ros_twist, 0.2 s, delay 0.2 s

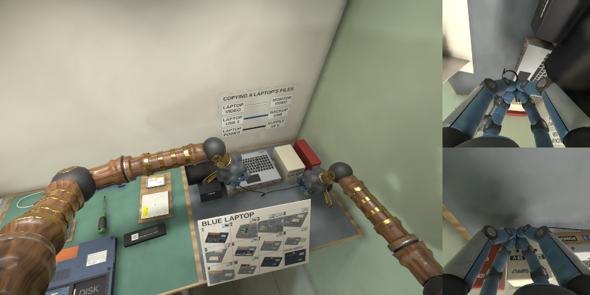R 684 -424 54, 38 10 -92, 50 81 29, 7, tips 0 -13 179, 14 0 180, 1 14 179, -14 -1 179. L 638 -78 188, 21 -36 -91, 28 91 -30, 8, tips 0 13 178, 12 0 177, 1 -15 178, -13 1 178. Base. Camera 117 -2 952, 68 0 -73, 0 -100 0

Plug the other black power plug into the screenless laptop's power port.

right_twist: {linear: {x: 0.021, y: 0.003, z: -0.001}, angular: {x: -0.04, y: 0.03, z: -0.01}}
right_gripper: {position: 0.000}
right_thumb: {thumb_x: 0.000, thumb_y: 0.000, thumb_z: 0.000}
right_index: {index_x: 0.000, index_y: 0.000, index_z: 0.000}
right_middle: {middle_x: -0.005, middle_y: 0.000, middle_z: -0.002}
right_ring: {ring_x: 0.000, ring_y: 0.000, ring_z: 0.000}
left_twist: {linear: {x: 0.000, y: 0.000, z: 0.000}, angular: {x: 0.00, y: 0.00, z: 0.00}}
left_gripper: {position: 0.000}
left_thumb: {thumb_x: 0.000, thumb_y: 0.000, thumb_z: 0.000}
left_index: {index_x: 0.000, index_y: 0.000, index_z: 0.000}
left_middle: {middle_x: 0.000, middle_y: 0.000, middle_z: 0.000}
left_ring: {ring_x: 0.000, ring_y: 0.000, ring_z: 0.000}
cmd_vel: {linear: {x: 0.000, y: 0.000}, angular: {z: 0.00}}
